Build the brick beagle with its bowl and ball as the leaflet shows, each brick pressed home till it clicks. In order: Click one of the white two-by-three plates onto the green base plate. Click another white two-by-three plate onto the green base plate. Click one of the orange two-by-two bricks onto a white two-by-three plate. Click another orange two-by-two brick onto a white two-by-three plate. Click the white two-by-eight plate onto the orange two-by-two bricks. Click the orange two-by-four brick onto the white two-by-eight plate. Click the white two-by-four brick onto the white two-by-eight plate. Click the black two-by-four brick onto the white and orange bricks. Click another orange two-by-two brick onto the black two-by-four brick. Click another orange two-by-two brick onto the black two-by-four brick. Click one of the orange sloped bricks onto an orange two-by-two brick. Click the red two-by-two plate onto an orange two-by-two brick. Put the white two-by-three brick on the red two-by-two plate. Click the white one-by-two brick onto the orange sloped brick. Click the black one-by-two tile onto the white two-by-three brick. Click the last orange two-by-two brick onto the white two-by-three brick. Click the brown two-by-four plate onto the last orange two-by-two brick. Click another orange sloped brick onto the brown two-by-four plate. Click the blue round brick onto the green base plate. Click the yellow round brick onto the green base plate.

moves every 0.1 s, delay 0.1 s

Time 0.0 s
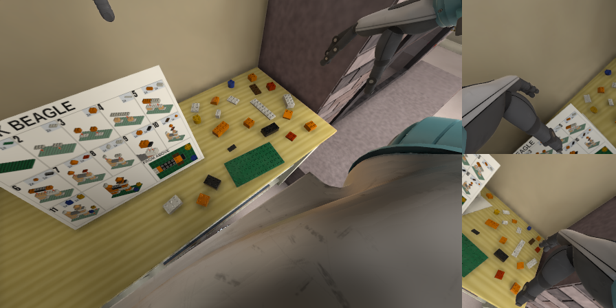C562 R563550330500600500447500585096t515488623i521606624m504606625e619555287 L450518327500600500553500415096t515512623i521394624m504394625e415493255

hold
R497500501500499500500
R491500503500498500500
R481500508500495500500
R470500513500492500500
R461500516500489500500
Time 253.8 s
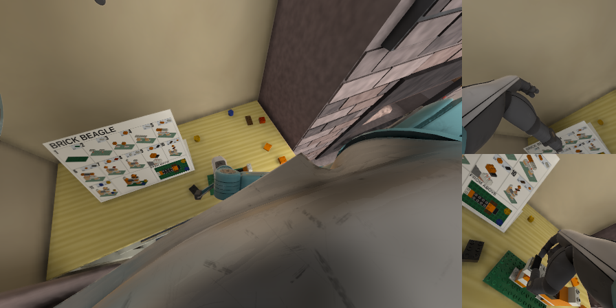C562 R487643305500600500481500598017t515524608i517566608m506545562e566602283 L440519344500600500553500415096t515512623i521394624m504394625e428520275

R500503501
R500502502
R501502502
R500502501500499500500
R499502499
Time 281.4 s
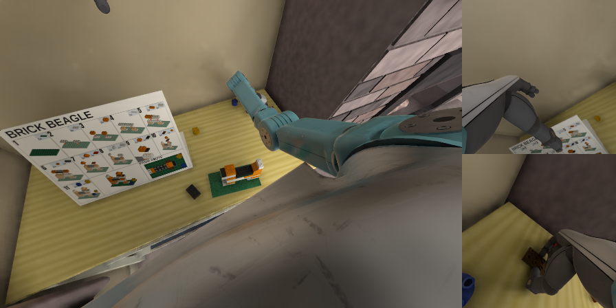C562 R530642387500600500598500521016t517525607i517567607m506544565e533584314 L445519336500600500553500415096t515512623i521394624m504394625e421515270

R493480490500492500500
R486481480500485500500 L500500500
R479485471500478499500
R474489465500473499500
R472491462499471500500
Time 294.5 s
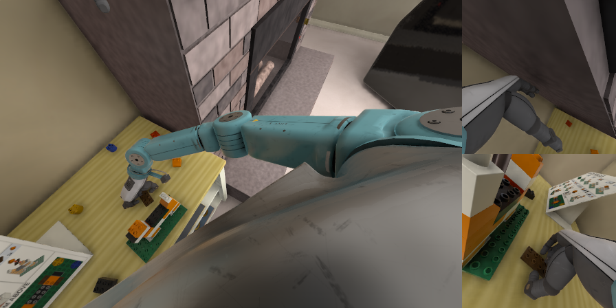C562 R419643282499600500427500432026t516518606i517576608m506544574e502572304 L445519336500600500553500415096t515512623i521394624m504394625e421515270

hold
R501503500i499500501
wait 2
Rt500504501i500496501
R501503500
R502503500t501504500i501495500
R502503500i501495500
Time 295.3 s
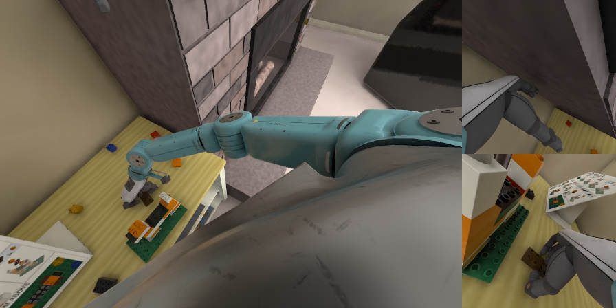C562 R419643281499600500427499432022t516521607i517572607m506544574e502572304 L445519336500600500553500415096t515512623i521394624m504394625e421515270

Rt501502500i500495500
Ri500496501
R501502500t501503501i501496501
R501501500t501502500i500500501
R501499500t500504499i500496499m500500499
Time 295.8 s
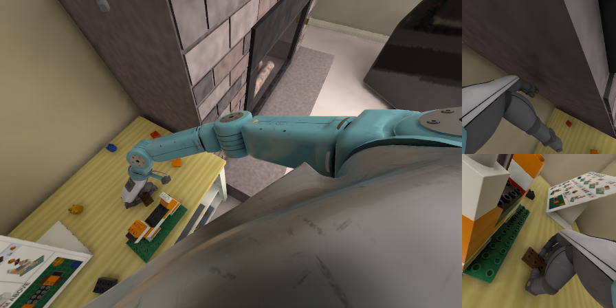C562 R419643281499600500427499432017t517523607i518567608m506544574e502572304 L445519336500600500553500415096t515512623i521394624m504394625e421515270

R501495500t500509497i501491496m500500497
R500487500t501513495i503487493
R501479498m500500497
R504469493500498500500t501515494i502485493m500500497
R507461487500496500500m500500497
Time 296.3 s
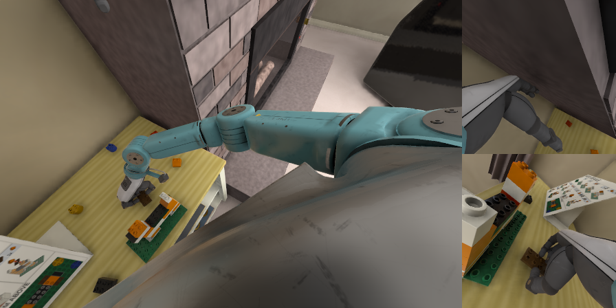C562 R420636280499600500427500432016t517525607i519567607m506544571e503571307 L445519336500600500553500415096t515512623i521394624m504394625e421515270

R509457483500496500500m500500497e504480519
R511456481500496499500i503485493m500500497
R512457478500495499500
R513459475499494500500m500500497
R516467471499492500500
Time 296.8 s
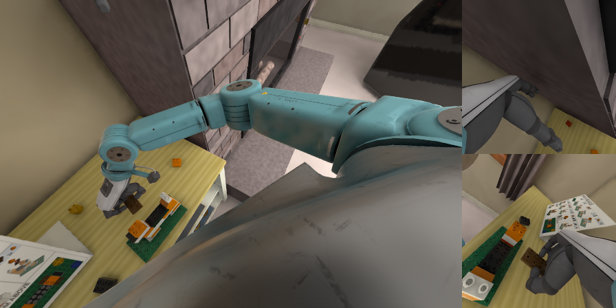C562 R425613270499600501433500426016t517525607i518567608m506544566e505561316 L445519336500600500553500415096t515512623i521394624m504394625e421515270

R519476467500491499500
R517487468500492499500m500501498
R514497474499494500500e496498498
R509506484499496500500e499502498
R503511494
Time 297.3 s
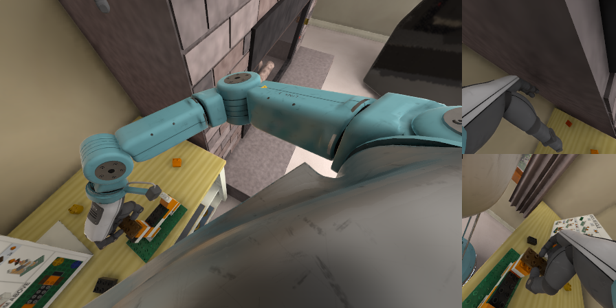C562 R434605255499600500444500417016t517525607i518567608m506545563e504557317 L445519336500600500553500415096t515512623i521394624m504394625e421515270

R500510498
R500506500
hold
hold
hold
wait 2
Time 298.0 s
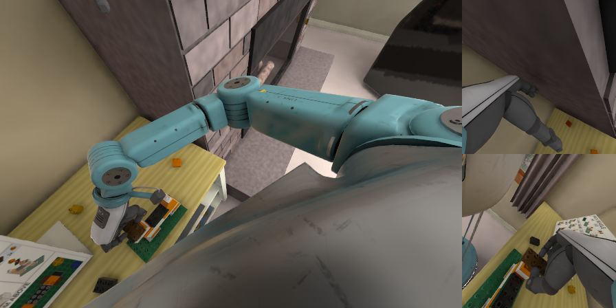C562 R434608254500600500444500417016t517525607i518567608m506545563e504559317 L445519336500600500553500415096t515512623i521394624m504394625e421515270

R500504500
R500507501
R500506500
R499503500
R498502499
R498503498
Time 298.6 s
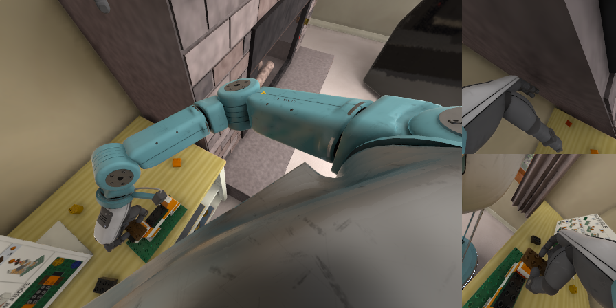C562 R434610255500600500444500417016t517525607i518567608m506545563e504560316 L445519336500600500553500415096t515512623i521394624m504394625e421515270

hold
R501501500
R501501501
R500502502500501500500
R499502501
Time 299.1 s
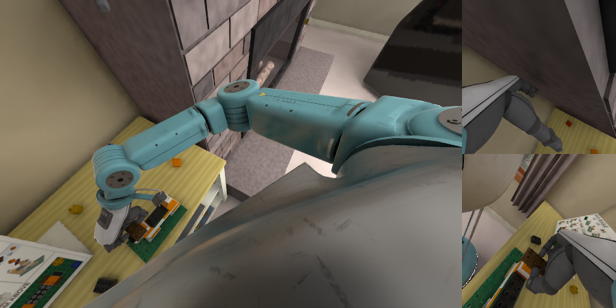C562 R434611254500600500444500417016t517525607i518567608m506545563e504561316 L445519336500600500553500415096t515512623i521394624m504394625e421515270

R500503500
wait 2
R500502500t500508497i501492497
R500501500t500500501i500499500
R500500500t500499500i500501500
R500498500t500498500i500502500
R501494501t500497500i500503500
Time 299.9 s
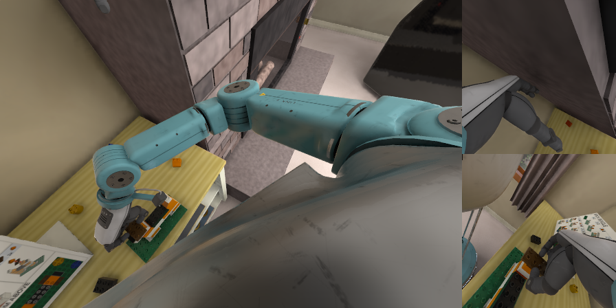C562 R433611254500600500443500418017t517524607i518568608m506545563e504561316 L445519336500600500553500415096t515512623i521394624m504394625e421515270

R501491502t500497500
Rt500499500i499502500m500499505
R500498500t500501499m500500506
Rm500500506
Rm500500506
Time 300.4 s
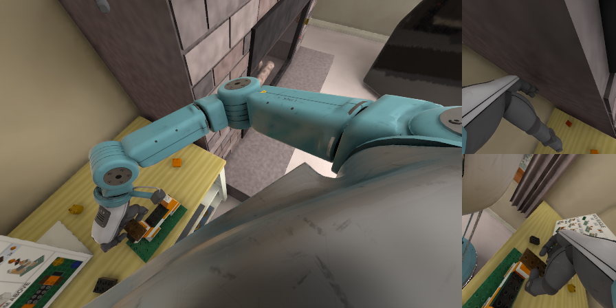C562 R434609255500600500443500418020t517522607i517571608m506544568e505560317 L445519336500600500553500415096t515512623i521394624m504394625e421515270

Rt500503500i500497500m500499506
R500499500t501505500i501495500
Ri501495500
Rt500503500i500495500
Rt500502500i500495500
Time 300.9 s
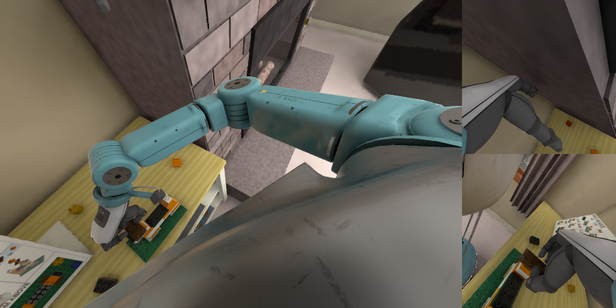C562 R434608255500600500443500418013t518527607i518566608m506543574e504560317 L445519336500600500553500415096t515512623i521394624m504394625e421515270

R500501500t500502500i501495500
R500502500t500502500i501495500
Rt500503500i501495500
R500501500t500504500i500495500
R500502500t500504500i500495500
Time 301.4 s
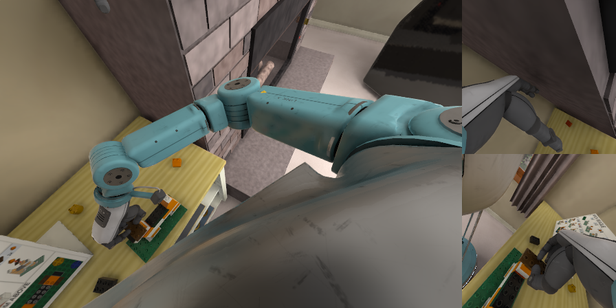C562 R434609255500600500443500418006t517531607i519559608m506543574e504560316 L445519336500600500553500415096t515512623i521394624m504394625e421515270

R500504500t500504500i500495500
R500506500t500503500i501495500
R501509500t500503500
R501512501t500503500i500497500
R501512501t500503500
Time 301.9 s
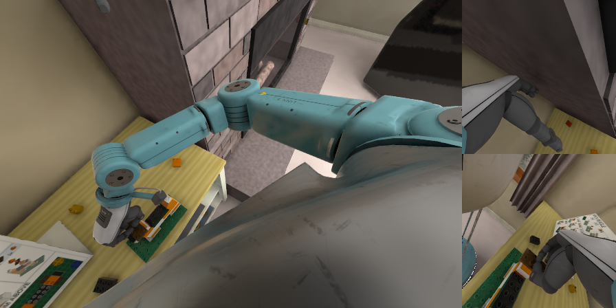C562 R433610255499600499443499418000t517536606i519552607m506543574e505561316 L445519336500600500553500415096t515512623i521394624m504394625e421515270

Rt500503501
hold
R502506502t500502502
R502502502t501502502
R502499502t501503501
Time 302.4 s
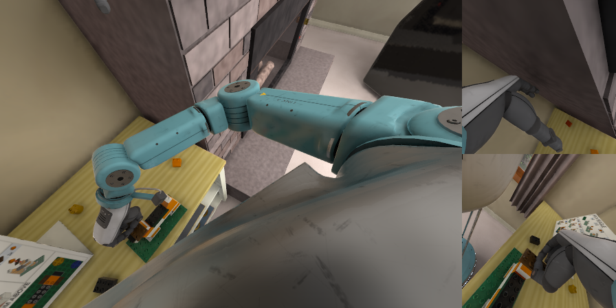C562 R433610254499600499444499417000t517540605i519552607m506543574e505561316 L445519336500600500553500415096t515512623i521394624m504394625e421515270

R501498502t500499500
R500498501t501502498i501496498m500500499
Rt501505497i501494496m500500497
Rt501506497i501494496
Rm500500497
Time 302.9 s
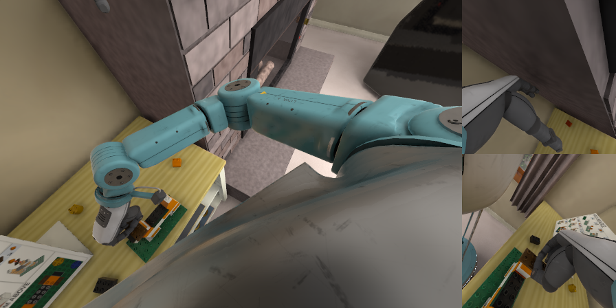C562 R434610255500600500443500418000t518540606i519551607m506543572e505560316 L445519336500600500553500415096t515512623i521394624m504394625e421515270

Rm500500497
Rm500500497
Rm500500497 Li501500500m501500500
Rm500500497 Li502500500
Rm500500497 Lm502500500
Rt501505497i501496497m500500497 Li502500500
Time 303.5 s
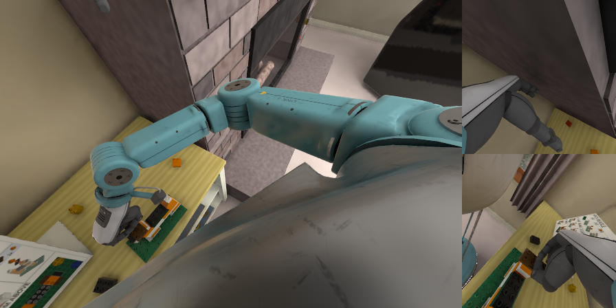C562 R434610255500600500443500418000t518540606i519551607m507544568e505560316 L445519336500600500553500415096t515512623i522395624m505394625e421515270

Rt501504497m500500497
Rm500501498
Ri501497498m500501498
R501499500t501503498 L500501500t500498501i500506501m500503500
R502494501t500497500i500505500m500500502 L500504499500502500500t500492501i500511501m500508500
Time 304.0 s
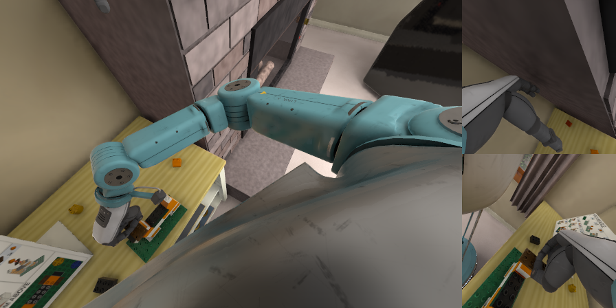C562 R434610255500600500443500417000t518540605i520551607m507544563e505560316 L445519336500600500553500415096t515512623i524395624m506394625e421515270

R504489504500501500500t498485502i498519502m500499507 L500510498500506500500t500488501i500514501m500512500e488506496
R515489513500506500500t497476502i498524502m500498508 L499520497500512500500t500487501i500512500m500512500e478511492
R527492524500511500500t497478501i497523500m500499508 L498530495500517500500i500511500m500512500e470516488
R538499535500515500500t499487500m499500505 L500540493500522500500t500495499i500504500m500512500e465519483
R546505541500517499500i498506499 L500548492500527500500t500497498i500504500m500505500e462521478
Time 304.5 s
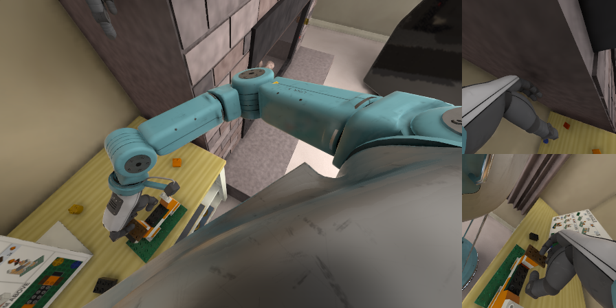C562 R442605262499600500435499424027t515517607i517576608m507543572e512558323 L445529334500600501534501406069t515497626i524414626m506410625e413519267

R549509543500519499500t501499500i499501500 L500551491499529499500t500493499i500503500m500505500e466529478
R549510543500519500500 L499552490499529499500t500497500e474537481
R549510543500519500500 L499552491500529499500t500484499i499511499m500511498e480539481
R549510543500519499500 L499551491500529500500t500497500i500501500m500501500
R548510541500518499500t500501500i500499500 L499551491500529500500t500489499i500504499m500505499
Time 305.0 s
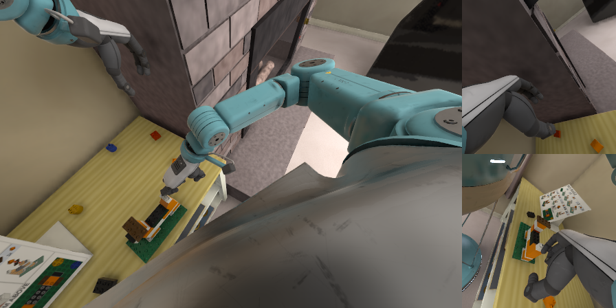C562 R468610285499600500412499452031t516515607i516579608m506543574e548560334 L444557329500600500481500402050t515486624i523422625m506421624e397536256

R545509539500517499500 L499551491500530500500t500504500i501495500m500496501
R537508533500514499500 L499551491500530500500i500497500
R529506525500511500500e537487491 L499551491500529500500
R519504517500508500500 L499552491500529500500
R511503511500505499500 L499552491500529500500
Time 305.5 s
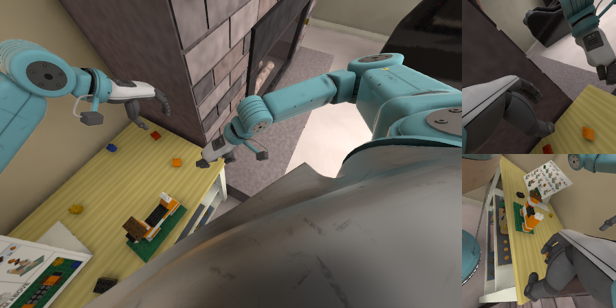C562 R489614304499600500402499478030t516516607i516578608m506543574e581554330 L444587323500600500429500430055t515488624i524418625m506418625e394556246

R505502505 L499551492500530500500
L499551492500530500500
L500550491500529501500
L500547491500527501500
L499541493501523500500
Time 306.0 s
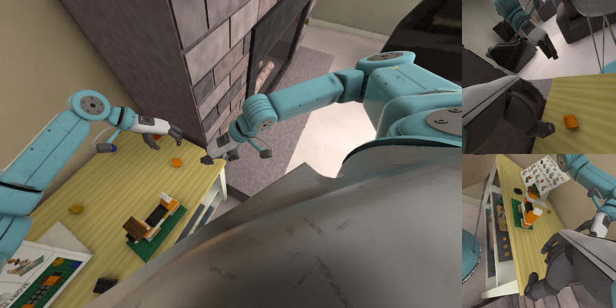C562 R491614305500600500402500480030t516516607i516578608m506543574e583553329 L444614319500600499403500476055t515488624i524418625m506418625e401566248

L499534495501519500500
L499525497500513501500
L500518498500507501500
L500511499
L500505500
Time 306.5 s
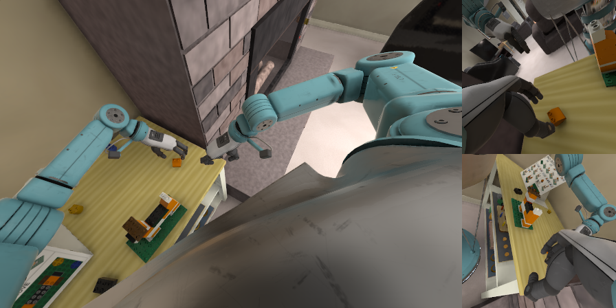C562 R490614305500600500402500479030t516516607i516578608m506543574e582553329 L444627317500600500400500496055t515488624i524418625m506418625e407569251

hold
hold
L500500500
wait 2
L500507500t500494500i500505500m500505500
L500513499
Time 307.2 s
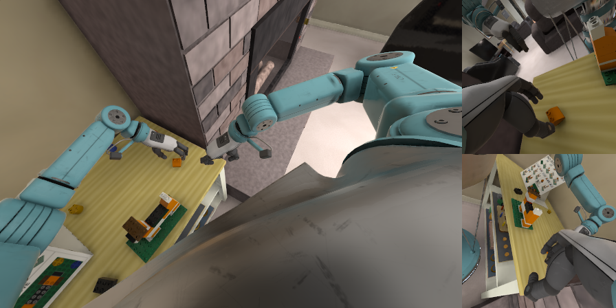C562 R490614305500600500402500479030t516516607i516578608m506543574e582553329 L444628317500600500400500496055t515488624i524418625m506418625e408569251

L500515499i500505500m500505500
L501514500t500496500i500505500m500505500
L500513500t500496500i500505500m500505500
L500510500i500505500m500505500
L500506500t500496500i500505500m500505500
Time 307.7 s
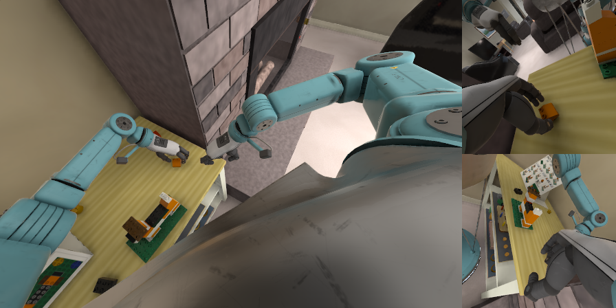C562 R490614305500600500402500479030t516516607i516578608m506543574e582553329 L444635317500600500400500496039t516481624i524427625m506427625e410572251

L500503500t500496500i500505500m500505500
L500502500i500505500m500505500
Lt500496500i500505500m500505500
Lt499496500i500505500m500505500
Lt500494499i500502499m500502499
Lt501483496i499506498m500506497
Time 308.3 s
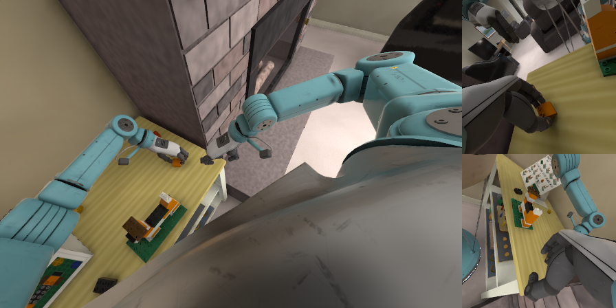C562 R490614305500600500402500479030t516516607i516578608m506543574e582553329 L444636317500600500400500496029t515477625i524433626m506433626e411572252

Lt502473491i498511496m500511495
L500499500t503472491i498513496m500512495
L500493500t503472491i498515496m499514495
L500486498e491494498
L499477489500503500500e482492491
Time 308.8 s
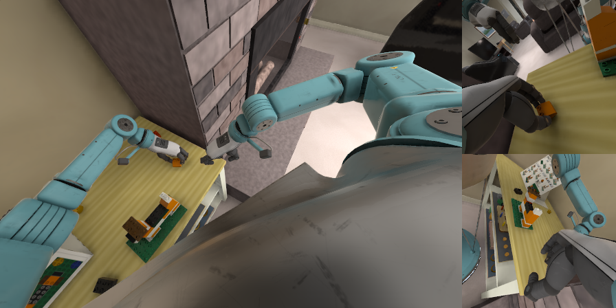C562 R490614305500600500402500479030t516516607i516578608m506543574e582553329 L444635317500600500400500496026t516474624i523434625m506434625e411572251

L496470479500506500500e475492485
L495466469500509499500
L494465463499511499500
L494465460499512500500
L494466459499513500500
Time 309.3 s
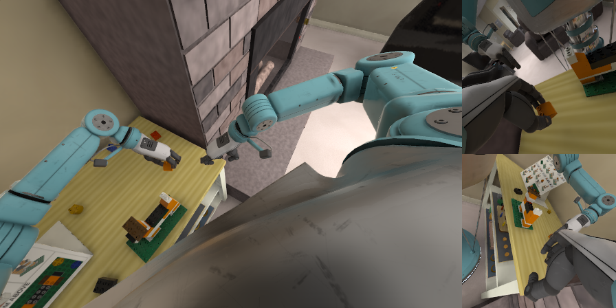C562 R490614305500600500402500479030t516516607i516578608m506543574e582553329 L442620304500600500400500509026t516475624i523434625m506434625e398568243

L494468457500513499500
L493471455499513499500
L493476453499514500500
L492481452499515500500
L493484451499515500500e484489472
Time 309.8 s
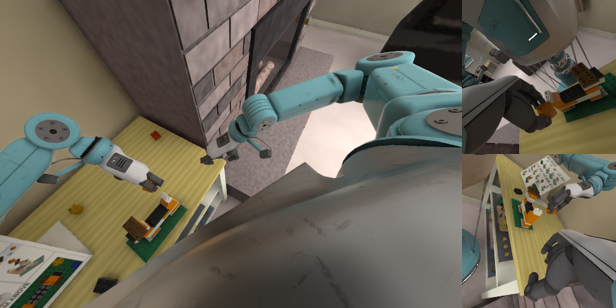C562 R490614305500600500402500479030t516516607i516578608m506543574e582553329 L438603281500600501405500532026t516475624i523434625m506434625e386563229

L493486452499515499500
L493491458499513499500
L495497467499510500500
L497504480499506500500
L499510492
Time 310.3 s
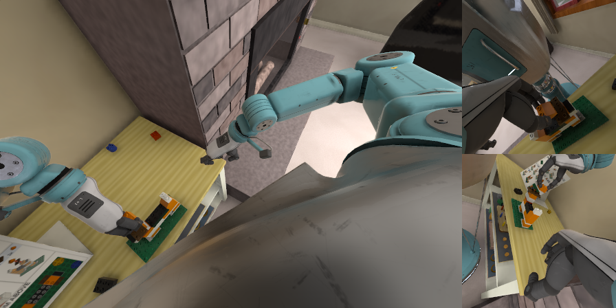C562 R490614305500600500402500479030t516516607i516578608m506543574e582553329 L435598257500600501416500554026t516475624i523434625m506434625e380559215

L500509498
L500505500500501500500
Lt502472490
L500501500
hold
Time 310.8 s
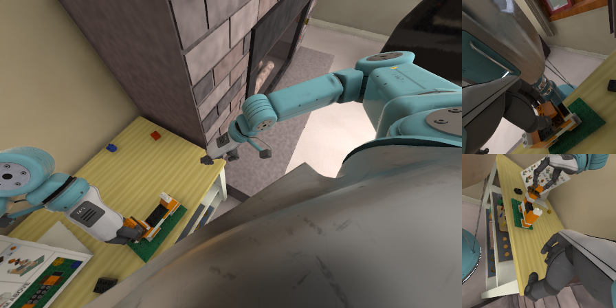C562 R490614305500600500402500479030t516516607i516578608m506543574e582553329 L435601255500600500418500557026t516475624i523434625m506434625e380560213

hold
hold
L500503499500501500500
L500506499500502500500
L500506499
L501504500
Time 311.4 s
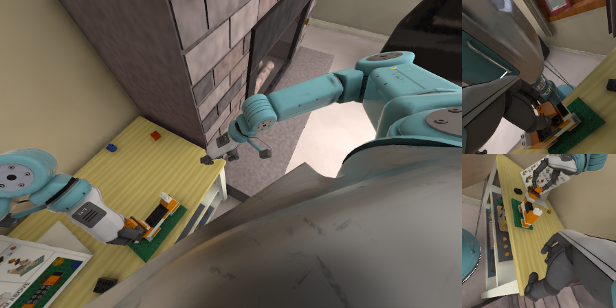C562 R490614305500600500402500479030t516516607i516578608m506543574e582553329 L435602255500600500418500558026t516474624i523434625m506434625e380560213

L502503500
L502502500
L501501501500499500500
L499501501
L499501500500500500500
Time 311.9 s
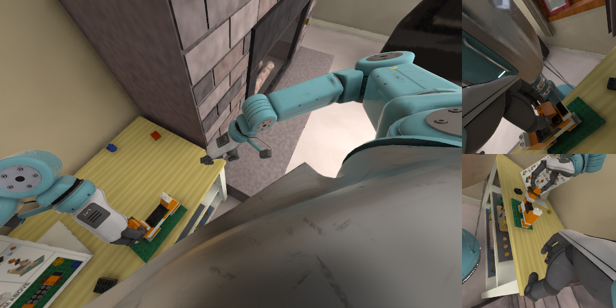C562 R490614305500600500402500479030t516516607i516578608m506543574e582553329 L435604255500600500418500558026t516474624i523434625m506434625e381561213

L499501499500502500500
L500505499500501500500
L500508500
L500510500
R500500500 L499510500
